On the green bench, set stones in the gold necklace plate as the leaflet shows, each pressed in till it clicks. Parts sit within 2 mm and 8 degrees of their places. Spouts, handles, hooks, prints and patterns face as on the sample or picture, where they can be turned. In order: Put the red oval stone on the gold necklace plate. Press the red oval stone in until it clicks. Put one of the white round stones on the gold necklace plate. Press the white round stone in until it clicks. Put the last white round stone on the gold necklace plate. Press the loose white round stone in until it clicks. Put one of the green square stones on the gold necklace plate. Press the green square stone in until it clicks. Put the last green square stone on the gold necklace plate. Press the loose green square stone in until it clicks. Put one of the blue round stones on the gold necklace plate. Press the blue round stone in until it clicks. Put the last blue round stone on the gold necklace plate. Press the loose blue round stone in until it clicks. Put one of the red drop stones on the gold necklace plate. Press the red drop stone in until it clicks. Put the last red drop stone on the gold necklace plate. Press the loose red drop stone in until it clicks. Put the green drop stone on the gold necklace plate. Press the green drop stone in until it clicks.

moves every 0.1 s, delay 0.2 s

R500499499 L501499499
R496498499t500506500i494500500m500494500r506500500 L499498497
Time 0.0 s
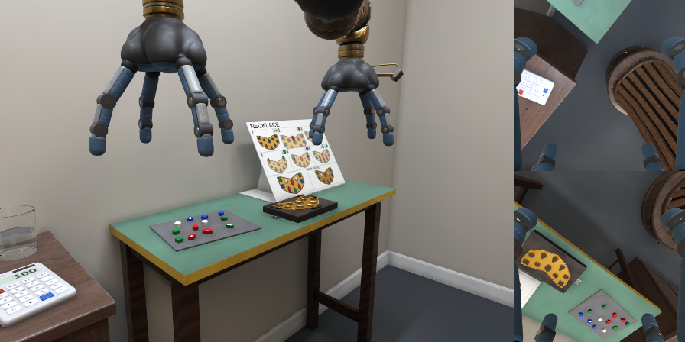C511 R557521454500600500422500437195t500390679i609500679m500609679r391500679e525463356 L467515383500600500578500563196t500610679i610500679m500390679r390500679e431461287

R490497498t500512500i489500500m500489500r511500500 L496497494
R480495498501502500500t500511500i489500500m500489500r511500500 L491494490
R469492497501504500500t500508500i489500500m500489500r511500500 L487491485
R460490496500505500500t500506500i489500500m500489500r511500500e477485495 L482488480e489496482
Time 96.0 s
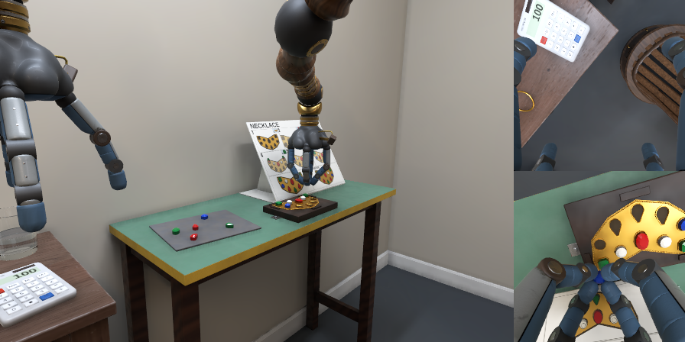C511 R544563515500600501404500527013t500483678i516500677m501516677r484500677e525465416 L432527345500600500578500563196t500610679i610500679m500390679r390500679e408476246

R509509484
R508512485
R506514490
R503512495
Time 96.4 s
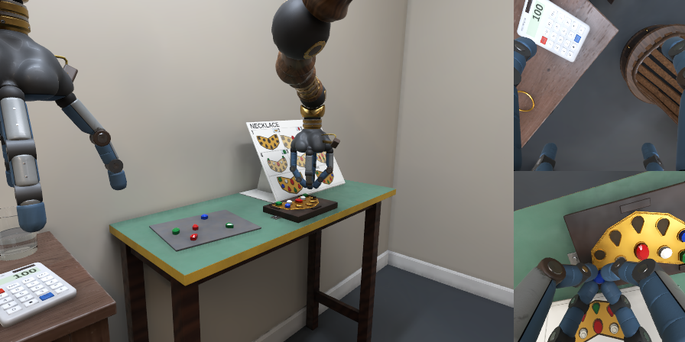C511 R545565512500600501404500526013t500483678i516500677m500516677r484500677e523467412 L432527345500600500578500563196t500610679i610500679m500390679r390500679e408476246

R501508498
R501505499
R501504499
R501503499
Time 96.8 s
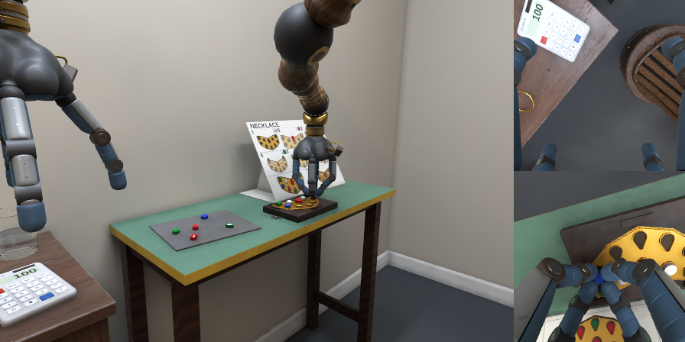C511 R547571509500600501404500527013t500483678i516500677m500516677r484500677e525470411 L432527345500600500578500563196t500610679i610500679m500390679r390500679e408476246

R501501499
R501500499
hold
hold
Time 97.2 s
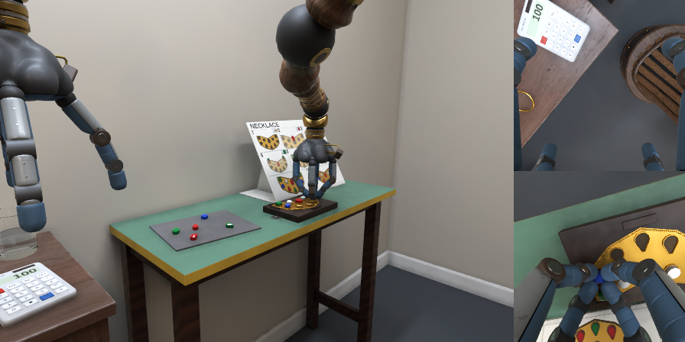C511 R547573508500600500404500527013t500483678i516500677m500516677r484500677e525471411 L432527345500600500578500563196t500610679i610500679m500390679r390500679e408476246

hold
Ri499500499m500499499r501500499
Rt500501500i499500500m500499500r501500500
Rt500499500i501500500m500501500r499500500
Rt500498500i502500500m500502500r498500500
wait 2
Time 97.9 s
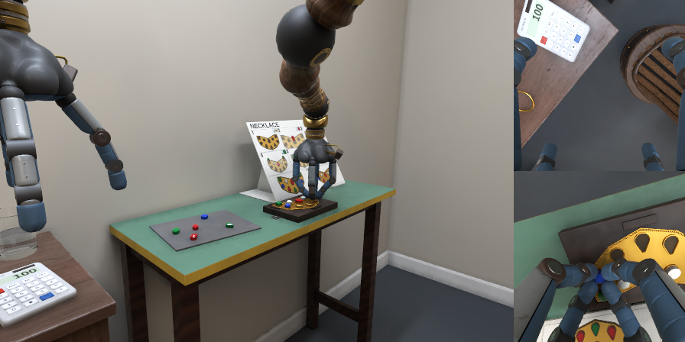C511 R547573508500600501404500527014t500483678i517500677m500517677r484500678e525471411 L432527345500600500578500563196t500610679i610500679m500390679r390500679e408476246

R501497499t500498500i501500501m500502501r498500501
R501493499i502500501r497500501
R500492499t500498501i502500502m500503502
R500495499i502500501r498500501
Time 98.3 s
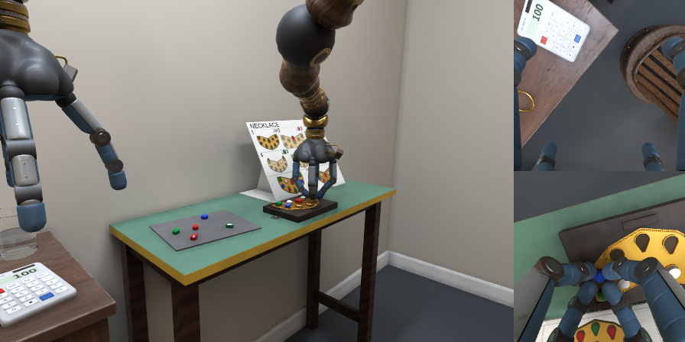C511 R547573508500600501404500527017t500481678i518500677m500518677r482500677e525471411 L432527345500600500578500563196t500610679i610500679m500390679r390500679e408476246

hold
Ri501500500
hold
R501499499t500505500i496500500m500496500r505500500
R501497499
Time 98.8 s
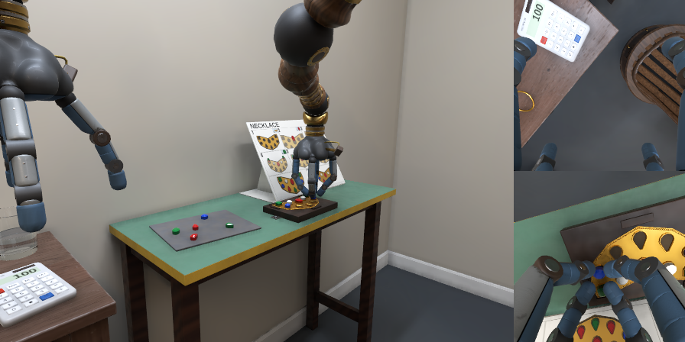C511 R547570508500600501404500527022t500479679i521500679m500521679r479500679e524470410 L432527345500600500578500563196t500610679i610500679m500390679r390500679e408476246

R501496499t500505500i495500500m500495500r505500500
R501496499t500505500i495500500m500495500r505500500
Rt500505500i495500500m500495500r505500500
Rt500505500i495500500m500495500r506500500
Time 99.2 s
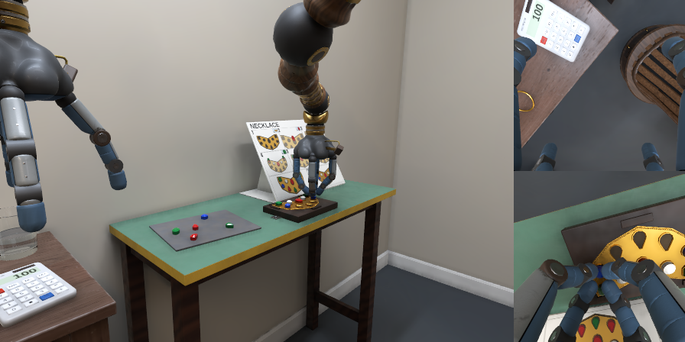C511 R547569508500600501404500527013t500484679i517500679m500517679r484500679e524470410 L432527345500600500578500563196t500610679i610500679m500390679r390500679e408476246

R500501500t500505500i495500500m500495500r506500500
Rt500506499i494500499m500494499r507500499
R501501499i493500499m500493499
R501503499i494500497m500494497r507500496
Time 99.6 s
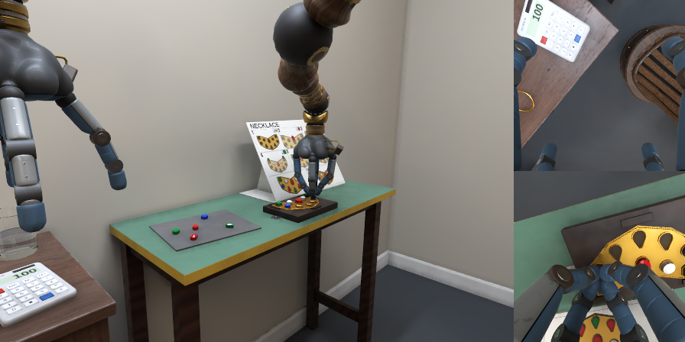C511 R547570509500600501404500526004t500489680i513500680m500513680r488500681e524470410 L432527345500600500578500563196t500610679i610500679m500390679r390500679e408476246

R501506499t500507497i492500496m500492496r510499495
R501509499i492500495m500492495e505498506
R501512499t500509496i489500494m500489494r513499494e506499506
R500515499
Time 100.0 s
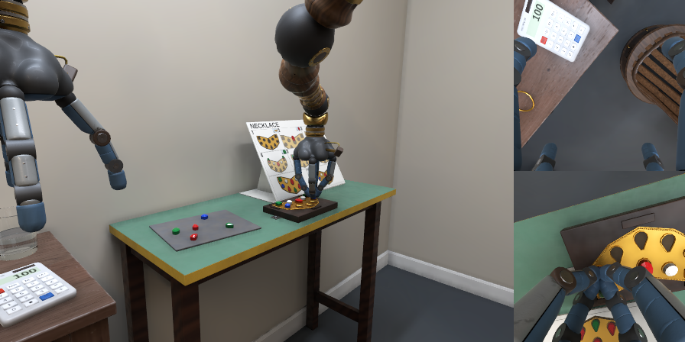C511 R547571508500600501404500527002t500490680i512501680m500512680r489501681e525470411 L432527345500600500578500563196t500610679i610500679m500390679r390500679e408476246

R500517499
R500517499499500501500i489499494
hold
hold
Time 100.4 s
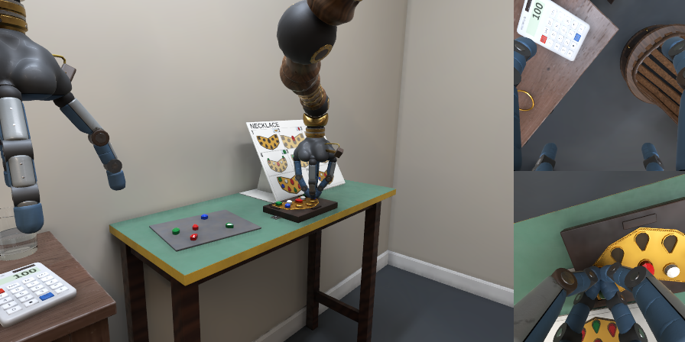C511 R548572509501600501404500527001t500491680i512501680m501512680r489501681e526470412 L432527345500600500578500563196t500610679i610500679m500390679r390500679e408476246

hold
R500509499t500504498i494499497m500494497r506499497
R500502499t500501500i499500500m500499500r501500500
R500496499t500499500i501500500m500501500r499500500
